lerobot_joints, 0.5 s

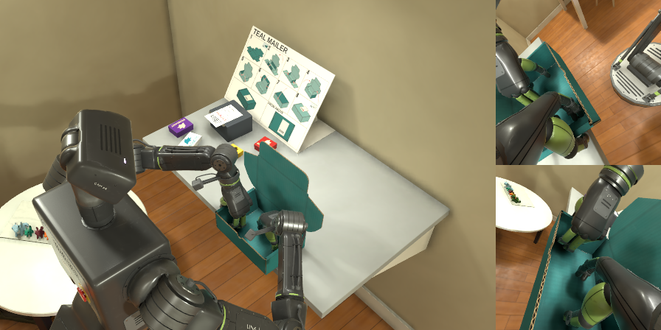R joints 38 23 -47 96 57 -71 -22, 462 -23 817, 0 0 -100, 35 94 1, 64, tips 15 7 124, 24 87 125, 7 86 125, -10 40 65, -21 40 59. L joints 48 31 -56 101 65 -91 -34, 420 116 830, 0 37 -93, -1 93 37, 31, tips 16 -26 123, 24 -71 125, 7 -73 125, -10 -41 63, -21 -40 57. Torso joints 414. Base. Camera -168 -710 2047, 45 55 -70, 77 -64 -1
{"right_j1.pos": 38.4, "right_j2.pos": 22.6, "right_j3.pos": -47.1, "right_j4.pos": 95.6, "right_j5.pos": 57.1, "right_j6.pos": -71.0, "right_j7.pos": -22.3, "right_grip.pos": 67, "right_thumb_x.pos": 14.8, "right_thumb_y.pos": 7.1, "right_thumb_z.pos": 124.5, "right_index_x.pos": 23.8, "right_index_y.pos": 86.7, "right_index_z.pos": 125.2, "right_middle_x.pos": 6.8, "right_middle_y.pos": 86.0, "right_middle_z.pos": 125.0, "right_ring_x.pos": -9.8, "right_ring_y.pos": 40.5, "right_ring_z.pos": 65.0, "right_little_x.pos": -20.9, "right_little_y.pos": 39.6, "right_little_z.pos": 58.5, "left_j1.pos": 47.9, "left_j2.pos": 30.8, "left_j3.pos": -56.1, "left_j4.pos": 100.7, "left_j5.pos": 64.9, "left_j6.pos": -90.9, "left_j7.pos": -33.6, "left_grip.pos": 32, "left_thumb_x.pos": 15.6, "left_thumb_y.pos": -26.5, "left_thumb_z.pos": 123.1, "left_index_x.pos": 24.2, "left_index_y.pos": -71.4, "left_index_z.pos": 125.5, "left_middle_x.pos": 6.6, "left_middle_y.pos": -73.3, "left_middle_z.pos": 125.3, "left_ring_x.pos": -9.6, "left_ring_y.pos": -40.9, "left_ring_z.pos": 62.8, "left_little_x.pos": -21.2, "left_little_y.pos": -39.6, "left_little_z.pos": 56.5, "t1.pos": 413.7, "forward.pos": 0.0, "left.pos": 0.0, "turn_left.pos": 0.0}

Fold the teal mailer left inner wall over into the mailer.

{"right_j1.pos": 37.1, "right_j2.pos": 23.0, "right_j3.pos": -47.1, "right_j4.pos": 94.9, "right_j5.pos": 57.2, "right_j6.pos": -69.6, "right_j7.pos": -23.5, "right_grip.pos": 67, "right_thumb_x.pos": 15.5, "right_thumb_y.pos": 6.7, "right_thumb_z.pos": 124.8, "right_index_x.pos": 23.8, "right_index_y.pos": 86.8, "right_index_z.pos": 125.2, "right_middle_x.pos": 6.4, "right_middle_y.pos": 86.6, "right_middle_z.pos": 124.8, "right_ring_x.pos": -9.8, "right_ring_y.pos": 40.5, "right_ring_z.pos": 65.1, "right_little_x.pos": -21.4, "right_little_y.pos": 38.9, "right_little_z.pos": 57.8, "left_j1.pos": 46.7, "left_j2.pos": 32.3, "left_j3.pos": -54.7, "left_j4.pos": 100.6, "left_j5.pos": 66.5, "left_j6.pos": -89.2, "left_j7.pos": -35.6, "left_grip.pos": 15, "left_thumb_x.pos": 15.6, "left_thumb_y.pos": -27.5, "left_thumb_z.pos": 123.1, "left_index_x.pos": 23.7, "left_index_y.pos": -65.6, "left_index_z.pos": 124.5, "left_middle_x.pos": 6.5, "left_middle_y.pos": -67.6, "left_middle_z.pos": 124.2, "left_ring_x.pos": -9.7, "left_ring_y.pos": -40.6, "left_ring_z.pos": 63.1, "left_little_x.pos": -21.0, "left_little_y.pos": -39.6, "left_little_z.pos": 56.4, "t1.pos": 413.3, "forward.pos": -0.2, "left.pos": 0.1, "turn_left.pos": 0.0}
